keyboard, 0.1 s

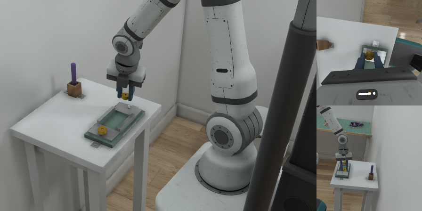R -66 736 1112, -4 97 22, 97 9 -24, 25. Base. Camera 803, 3 57 82, 100 -5 0

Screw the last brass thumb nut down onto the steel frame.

> d3 f1 s3 i1 q5 l2 x25
